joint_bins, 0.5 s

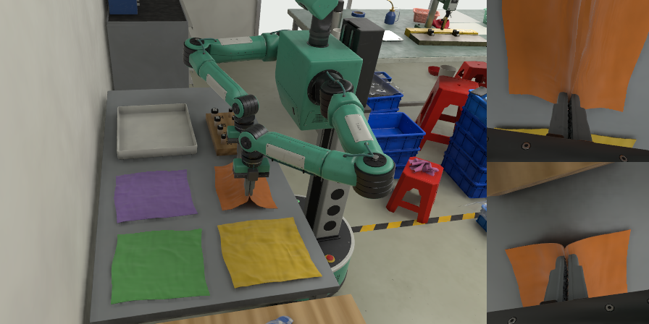R joints 91 -5 -99 105 -92 81 27, 361 157 57, 1 0 -100, -99 11 -1, 3. L joints 79 82 -88 134 -98 84 137, 388 361 58, 1 -1 -100, -99 11 -1, 2. Torso joints 560. Base. Camera 739 1407 938, -24 -79 -57, -97 25 6

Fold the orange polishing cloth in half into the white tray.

142 130 146 130 146 141 127 11 153 130 138 130 155 150 127 3 128 128 128 128
